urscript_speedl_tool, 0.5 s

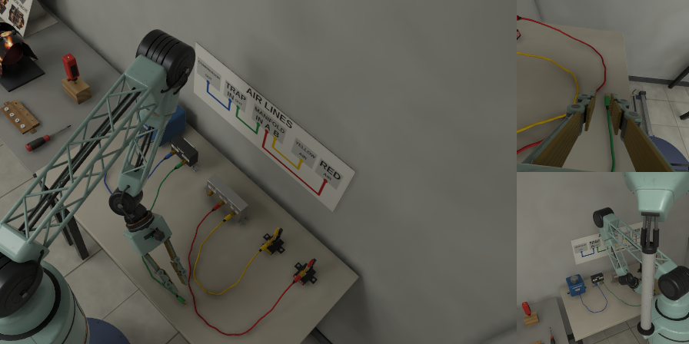R -55 1562 564, 51 69 -52, -72 0 -69, 29. Base. Camera 2455, 12 83 55, 99 -14 0

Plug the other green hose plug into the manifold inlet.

speedl(in_tool([-0.007, 0.020, 0.043, -0.10, 0.00, 0.11]), a=5)
rq_move(212)
set_base([0.000, 0.000, 0.000])
